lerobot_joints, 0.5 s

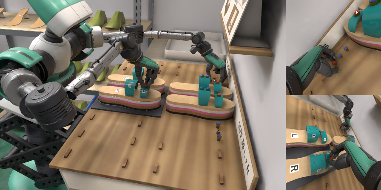R joints 119 42 -79 118 86 -68 29, 494 0 123, 1 0 -100, 64 76 0, 7, tips 15 35 124, 24 58 125, 6 58 125, -10 43 56, -22 41 51. L joints 109 38 -84 53 90 -54 -6, 782 272 30, 4 -1 -100, -94 34 -4, 27, tips 15 -26 124, 24 -68 125, 6 -68 125, -10 -40 66, -21 -39 60. Torso joints 93. Base. Camera 666 -846 581, -18 84 -51, 98 21 0
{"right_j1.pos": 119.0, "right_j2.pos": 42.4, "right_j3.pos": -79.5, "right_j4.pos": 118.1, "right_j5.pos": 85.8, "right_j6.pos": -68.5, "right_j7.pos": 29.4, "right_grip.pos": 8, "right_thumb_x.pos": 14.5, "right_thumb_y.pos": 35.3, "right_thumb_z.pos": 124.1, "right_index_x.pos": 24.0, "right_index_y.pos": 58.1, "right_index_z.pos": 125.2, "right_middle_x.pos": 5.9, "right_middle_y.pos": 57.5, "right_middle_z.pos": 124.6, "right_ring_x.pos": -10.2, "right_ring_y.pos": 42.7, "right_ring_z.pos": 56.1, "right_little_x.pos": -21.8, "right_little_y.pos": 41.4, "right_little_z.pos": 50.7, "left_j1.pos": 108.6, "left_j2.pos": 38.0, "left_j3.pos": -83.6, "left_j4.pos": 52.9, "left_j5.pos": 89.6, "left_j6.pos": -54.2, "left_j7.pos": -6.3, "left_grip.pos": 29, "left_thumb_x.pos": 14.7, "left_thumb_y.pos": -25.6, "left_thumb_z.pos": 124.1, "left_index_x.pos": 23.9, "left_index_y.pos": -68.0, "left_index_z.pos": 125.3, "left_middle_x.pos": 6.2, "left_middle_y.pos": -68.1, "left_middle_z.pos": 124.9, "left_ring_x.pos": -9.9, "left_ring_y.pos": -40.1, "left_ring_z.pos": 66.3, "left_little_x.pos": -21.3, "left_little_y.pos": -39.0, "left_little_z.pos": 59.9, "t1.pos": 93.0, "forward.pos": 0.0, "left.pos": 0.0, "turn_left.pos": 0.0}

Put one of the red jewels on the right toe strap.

{"right_j1.pos": 118.2, "right_j2.pos": 42.5, "right_j3.pos": -80.0, "right_j4.pos": 118.5, "right_j5.pos": 84.8, "right_j6.pos": -67.9, "right_j7.pos": 29.6, "right_grip.pos": 0, "right_thumb_x.pos": 15.7, "right_thumb_y.pos": 45.0, "right_thumb_z.pos": 120.9, "right_index_x.pos": 22.3, "right_index_y.pos": 50.4, "right_index_z.pos": 122.5, "right_middle_x.pos": 6.6, "right_middle_y.pos": 54.7, "right_middle_z.pos": 124.2, "right_ring_x.pos": -10.4, "right_ring_y.pos": 42.9, "right_ring_z.pos": 56.1, "right_little_x.pos": -21.2, "right_little_y.pos": 41.0, "right_little_z.pos": 50.9, "left_j1.pos": 109.1, "left_j2.pos": 37.9, "left_j3.pos": -83.3, "left_j4.pos": 52.7, "left_j5.pos": 89.6, "left_j6.pos": -54.8, "left_j7.pos": -6.4, "left_grip.pos": 29, "left_thumb_x.pos": 15.3, "left_thumb_y.pos": -24.9, "left_thumb_z.pos": 124.2, "left_index_x.pos": 23.1, "left_index_y.pos": -68.5, "left_index_z.pos": 125.4, "left_middle_x.pos": 6.2, "left_middle_y.pos": -68.5, "left_middle_z.pos": 124.9, "left_ring_x.pos": -9.9, "left_ring_y.pos": -40.1, "left_ring_z.pos": 66.5, "left_little_x.pos": -21.0, "left_little_y.pos": -39.3, "left_little_z.pos": 59.8, "t1.pos": 93.1, "forward.pos": 0.1, "left.pos": 0.0, "turn_left.pos": 0.0}
